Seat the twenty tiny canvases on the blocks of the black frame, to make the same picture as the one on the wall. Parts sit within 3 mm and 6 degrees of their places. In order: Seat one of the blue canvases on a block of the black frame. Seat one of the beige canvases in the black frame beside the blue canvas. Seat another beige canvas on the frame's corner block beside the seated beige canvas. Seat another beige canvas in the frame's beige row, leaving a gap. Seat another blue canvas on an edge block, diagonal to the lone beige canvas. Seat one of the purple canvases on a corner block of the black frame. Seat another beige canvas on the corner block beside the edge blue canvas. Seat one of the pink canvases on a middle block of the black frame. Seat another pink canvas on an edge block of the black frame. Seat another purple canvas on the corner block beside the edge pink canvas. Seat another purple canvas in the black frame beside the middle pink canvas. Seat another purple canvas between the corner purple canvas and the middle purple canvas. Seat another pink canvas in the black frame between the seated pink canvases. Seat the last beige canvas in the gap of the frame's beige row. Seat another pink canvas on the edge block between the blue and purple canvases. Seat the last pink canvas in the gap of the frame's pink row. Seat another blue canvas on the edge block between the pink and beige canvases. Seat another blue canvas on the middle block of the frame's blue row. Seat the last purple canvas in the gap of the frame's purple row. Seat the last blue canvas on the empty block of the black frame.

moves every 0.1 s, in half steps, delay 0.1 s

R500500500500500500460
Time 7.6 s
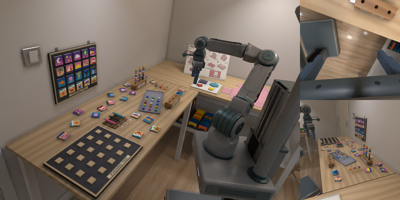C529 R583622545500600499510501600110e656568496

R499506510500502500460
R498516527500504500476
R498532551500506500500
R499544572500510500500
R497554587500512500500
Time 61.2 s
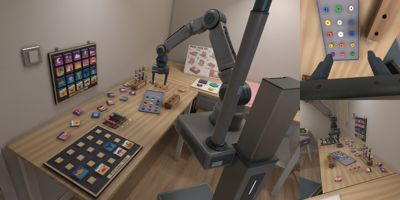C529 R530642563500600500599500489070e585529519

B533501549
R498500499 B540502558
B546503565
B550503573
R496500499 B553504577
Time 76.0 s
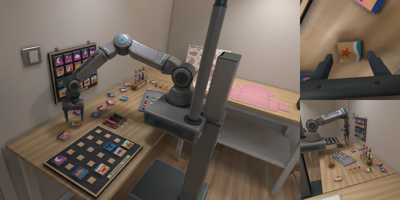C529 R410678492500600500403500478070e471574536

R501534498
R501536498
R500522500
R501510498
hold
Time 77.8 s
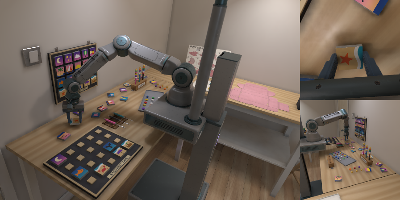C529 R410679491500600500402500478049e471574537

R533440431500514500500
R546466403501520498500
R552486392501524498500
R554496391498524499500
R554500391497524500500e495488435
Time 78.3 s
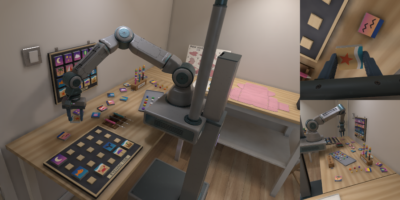C529 R419665473500600501400500492049e472562526

R554500391500524500500e495492432
R555500389500524500500
R554500391498522499500
R554500391498522499500
R554500391500524500500
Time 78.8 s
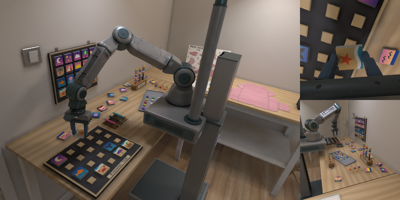C529 R433665444500600500401500514049e471559508

R553498388499524502500
R554498391499524502500e512506418
R554498391500524500500e513514417
R553502395500524500500
R550504398498522499500
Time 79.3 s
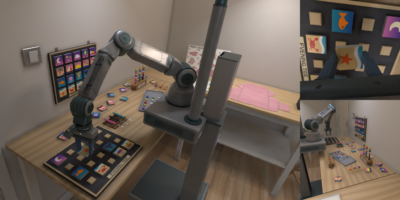C529 R447665416500600500406500535049e474560485

R543508416498518499500
R532510435499514502500
R522512456499510502500
R515508473500506500500
R506504487
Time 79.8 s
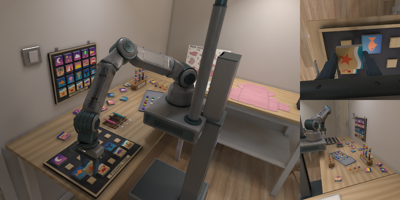C529 R456667395500600500413500549049e478564468

R502500494
hold
hold
hold
R499522502
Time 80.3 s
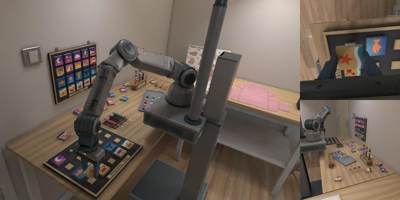C529 R457668393500600500413500550049e479565467

R499542504
R499550504
R499542502
R500534500e493526496
R500526500
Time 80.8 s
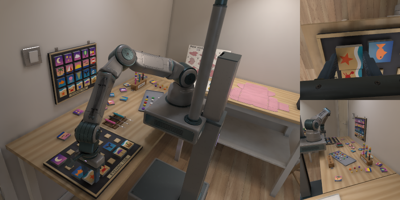C529 R457678394500600500413500549049e477570465

R499518502
R500514503
hold
R500502500
hold
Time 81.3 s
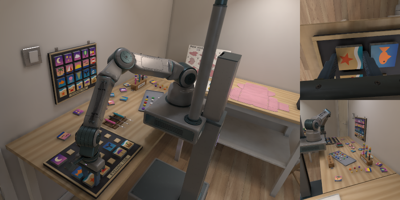C529 R457682394500600500413500550049e476574464

hold
R500500500500500500510
R500500500500500500506
hold
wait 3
R500478500
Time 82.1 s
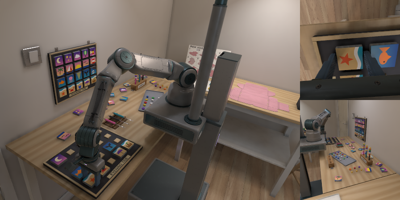C529 R457682394500600500413500550055e476574464

R502452504
R502426520500504500500
R502418544500510500515
R501436582500516500500
R503466613500522500500e501428588
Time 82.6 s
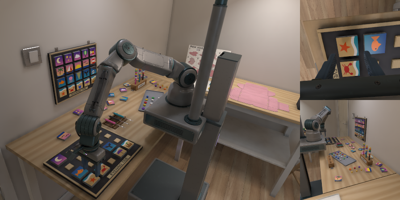C529 R457669398500600500415500552059e478563470

R505486630500526500500
R506492631498526499500
R511494633501526498500
R511494633501526498500
R511494633500526500500e525450579
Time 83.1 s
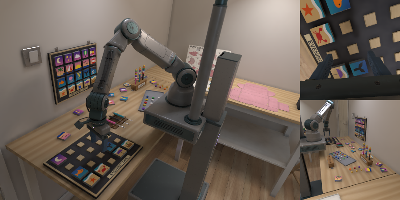C529 R459663430500600500428500570070e481546492

R512494631500526500500e529456580
R515494634501526498500e534458574
R516494632501526498500e538460569
R518492631501526498500e539462568
R519494632500526500500e542466568
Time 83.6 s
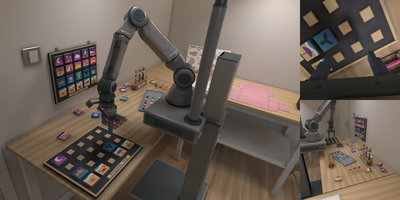C529 R462662464500600500447500585070e489533511

R520494630500524500500
R523494630501524498500
R523492630501524498500
R523492630500524500500
R528494631500524500500
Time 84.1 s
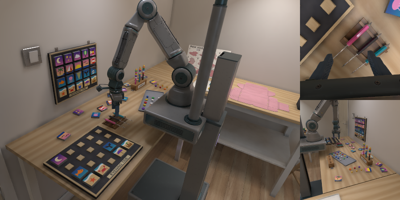C529 R468660498500600500467500594070e501525528

R529494630501526498500
R530494628501526498500e556492564
R532494629502524501500e559494563
R535494629502524501500
R536492628500524500500
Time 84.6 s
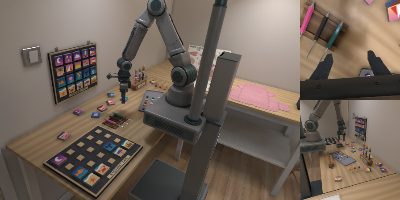C529 R476658532500600500489500599070e516522545

R536492628501524498500
R539494627501524498500
R540494626500526500500
R540494626500526500500
R543492626501524498500e556514545
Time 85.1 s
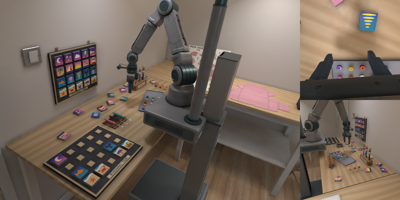C529 R485657565500600499511501599070e532523558

R544494624503524500500e555518544
R547494624502526501500
R547494624500526500500
R550492624500526500500
R551494622501524498500
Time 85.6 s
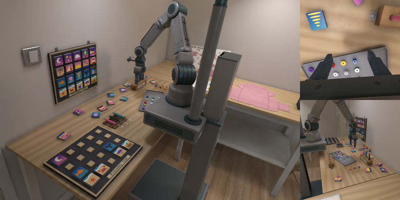C529 R497655597500600499534501594070e546528570

R552494621501524498500
R554494619500526500500e536536538
R555494620502526501500e536540538
R556492619503526500500e531542537
R558492617501526498500
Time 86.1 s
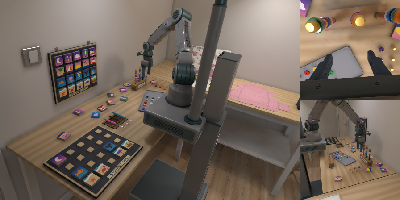C529 R511653629500600499554501584070e555537579

R558498617500526500500
R557518612500526500500
R553542601503524500500
R537574568503516500500
R519596537501508498500
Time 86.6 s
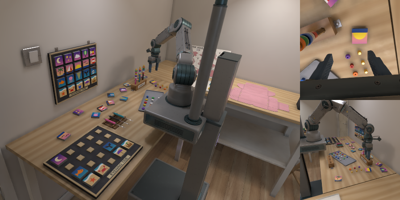C529 R526656658500600499572501569070e560553591

R505594512500504500500
R499576504
R500548500
R498528499
R498510499
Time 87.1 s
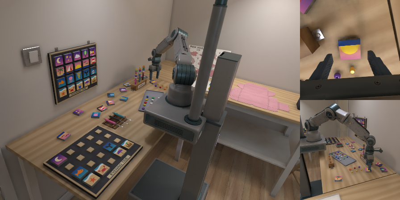C529 R529677663500600499575501566070e558568597

hold
hold
R499518502e503516505
R497534503e501528508
R499536504e498528509
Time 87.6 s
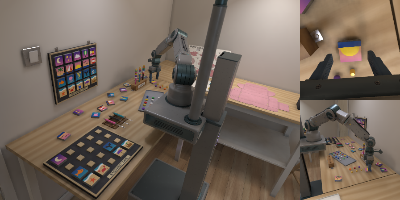C529 R528679663500600500575500566070e558569598

R500522503e496516505
R500510500e499506502
Re500502500
hold
hold
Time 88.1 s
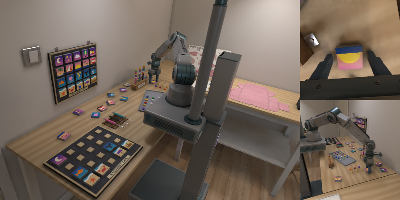C529 R528685664500600500575500566070e558574599

R500498500500500500473
hold
hold
hold
R498496499
R498478499
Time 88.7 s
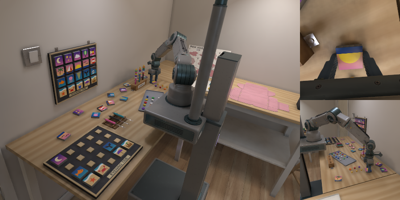C529 R528684664500600499575501566049e558574599

R500454500
R501422498
R500400494500496500500
R493388478500490500500
R484392457500482500500e514416459
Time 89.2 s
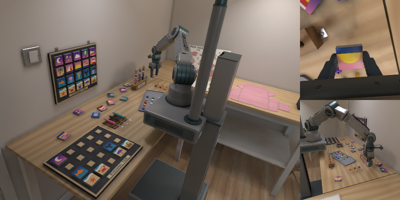C529 R528667663500600500574500568049e559563596

R472420429500468500500e513416454
R464454401498456499500e509424452
R457484384498450499500e501434456
R455500380498448499500e497446461
R456508379500446500500
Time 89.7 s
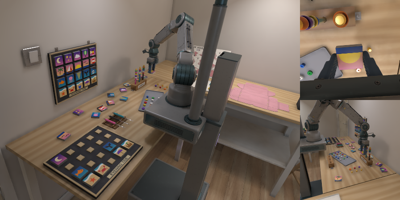C529 R519653640500600500547500589049e561543584

R456508379499446502500
R455508377497446500500
R453508379498446499500
R453508379500446500500e476472472
R455506377500446500500e475476474
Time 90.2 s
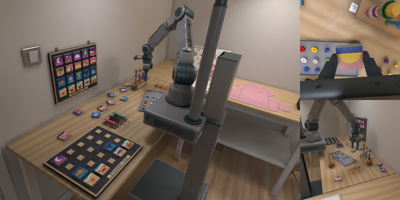C529 R508655608501600500499500600049e557532575

R456506379499448502500
R456508379497448500500
R453508379498446499500
R455508377500446500500
R455506377500446500500
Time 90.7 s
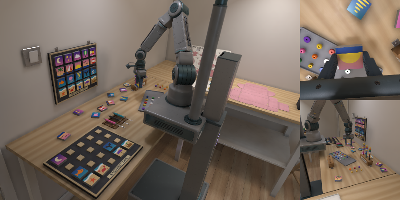C529 R496657577500600500452500588049e547526568

R456506379500448500500e443496478
R456508379500448500500
R456508379497446500500
R455508377497446500500
R455508377500448500500
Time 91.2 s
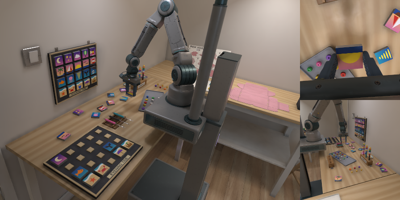C529 R484659545500600500417500555049e530525561

R455508377500448500500
R455506377500446500500e425524471
R456506379499446502500e425530471
R456506379499446502500e422534465
R455508377500448500500e420538461
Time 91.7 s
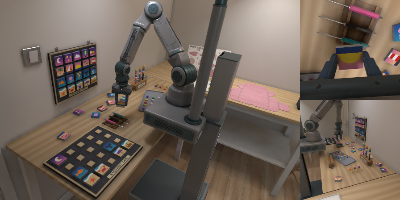C529 R473660513500600500401500510049e510530552

R455508377500448500500
R456508379500448500500
R456506379499446502500
R456506379500446500500
R456506379500446500500e433556440
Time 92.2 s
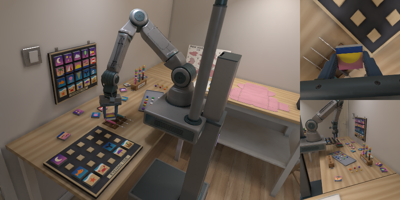C529 R461663482500600500407500463049e490541540

R456506379500448500500e438560437
R456508379499448502500
R459508384499450502500
R463510395499454502500
R469514416499462502500
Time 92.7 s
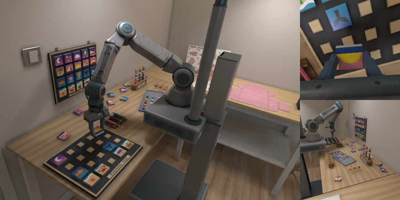C529 R450665451500600501434501425049e474556522

R477516438500472500500
R486512461500484500500e485532474
R493508478499492502500
R497504492499496502500
hold
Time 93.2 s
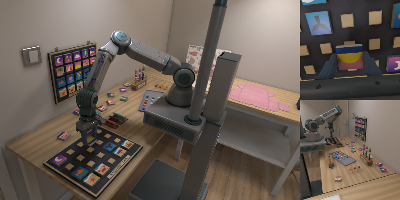C529 R445668438500600500450500414049e469565511

R500500500
hold
hold
R502520501
R502542501
R502550501500498500500
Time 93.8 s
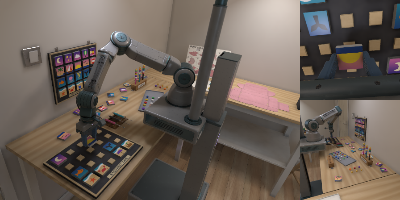C529 R445671438500600500450500413049e469566511

R500544500
R502532501
R500524500
R500518500
R500514500
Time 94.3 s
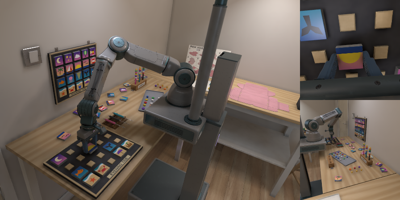C529 R445680438500600500451500413049e467572508

R500508500
hold
hold
R502500501500500500510
R502500501500500500506
hold
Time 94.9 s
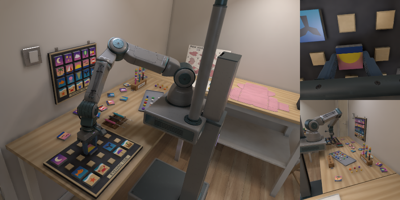C529 R445681438500600500451500413053e466573508

hold
hold
hold
R500478500
R499452504500502500500e508474515
R499428520500510500500e515454531
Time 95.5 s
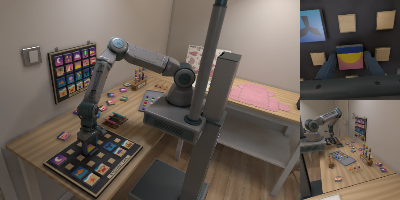C529 R445680438500600500451500413055e467572508

R498422546500522500515e524442549
R495442583500540500500
R493472613498556499500
R492492630498562499500
R492498633501564498500
